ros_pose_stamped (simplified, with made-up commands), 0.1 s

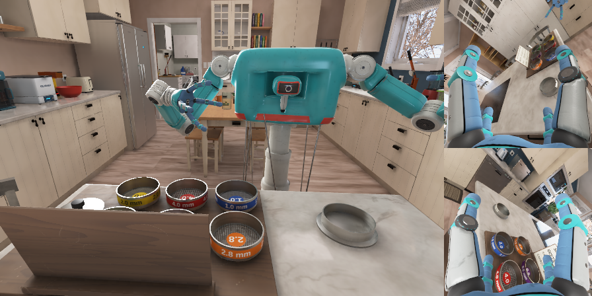R 414 -244 243, 36 92 -12, 93 -36 3, 126, tips 0 -73 123, 72 0 123, 0 72 123, -72 0 123. L 413 401 339, 47 -88 -9, -88 -47 -3, 126, tips 0 73 123, 73 0 123, 0 -73 123, -73 0 123. Base. Camera 1099 -32 375, -91 -21 -35, -23 97 0
right_pose: {position: {x: 0.4138, y: -0.2440, z: 0.2430}, orientation: {x: -0.612, y: -0.433, z: -0.552, w: 0.365}}
right_gripper: {position: 0.1261}
right_thumb: {thumb_x: 0.0000, thumb_y: -0.0726, thumb_z: 0.1232}
right_index: {index_x: 0.0724, index_y: 0.0000, index_z: 0.1233}
right_middle: {middle_x: 0.0000, middle_y: 0.0724, middle_z: 0.1233}
right_ring: {ring_x: -0.0724, ring_y: 0.0000, ring_z: 0.1233}
left_pose: {position: {x: 0.4132, y: 0.4013, z: 0.3395}, orientation: {x: 0.626, y: -0.390, z: 0.586, w: 0.337}}
left_gripper: {position: 0.1261}
left_thumb: {thumb_x: 0.0000, thumb_y: 0.0727, thumb_z: 0.1231}
left_index: {index_x: 0.0728, index_y: 0.0000, index_z: 0.1231}
left_middle: {middle_x: 0.0000, middle_y: -0.0728, middle_z: 0.1231}
left_ring: {ring_x: -0.0728, ring_y: 0.0000, ring_z: 0.1231}
base: {forward: 0.0000, left: 0.0000, turn_left: 0.000}

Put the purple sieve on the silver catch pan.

right_pose: {position: {x: 0.4136, y: -0.2424, z: 0.2434}, orientation: {x: -0.612, y: -0.434, z: -0.552, w: 0.365}}
left_pose: {position: {x: 0.4128, y: 0.4025, z: 0.3394}, orientation: {x: 0.625, y: -0.390, z: 0.586, w: 0.337}}
base: {forward: 0.0433, left: -0.0022, turn_left: 0.114}
